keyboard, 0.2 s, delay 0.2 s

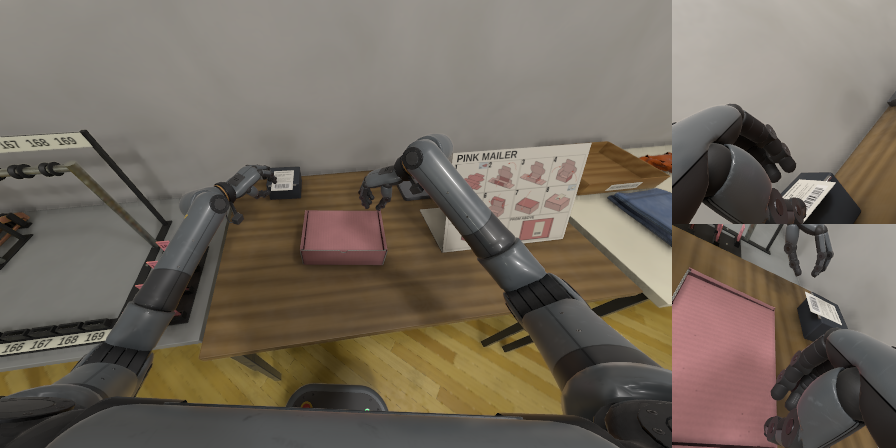R 112 468 477, 0 100 0, -91 0 41, 15, tips 17 31 124, 25 64 124, 6 63 124, -14 61 121. L -216 469 563, 34 76 56, -39 65 -65, 25, tips 17 -27 124, 25 -68 124, 6 -69 124, -14 -68 121. Base. Head 2 49. Camera 1381, 0 76 65, 100 0 0

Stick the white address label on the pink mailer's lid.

R> x8 thumb 0 1 0 index 0 -1 0 middle 0 -2 0 L> x9 thumb 0 4 0 index 0 -3 0 middle 0 -1 0
